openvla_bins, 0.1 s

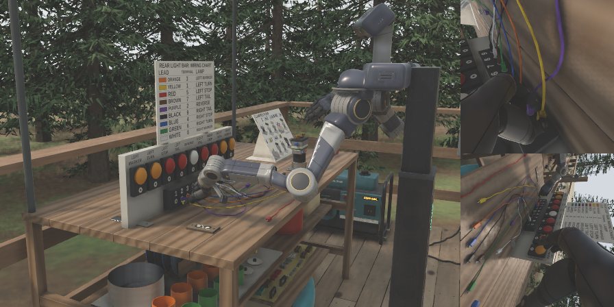R 406 -169 2153, -63 62 46, -46 18 -87, 96, tips 15 -12 123, 21 106 124, 4 106 125, -13 107 122, -28 104 102. L -155 181 1652, -78 53 33, -44 -8 -90, 1, tips 15 -36 123, 16 -59 125, 7 -45 63, -10 -43 56, -22 -42 51. Base. Camera 556, 0 -98 -20

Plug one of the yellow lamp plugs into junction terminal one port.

128 128 128 128 128 128 255 128 128 128 128 128 128 128 128 128 128 128 128 128 128 128 127 128 128 128 128 128 0 128 129 129 128 127 129 128 128 128 128 128 128 128 128 128 128 128 128
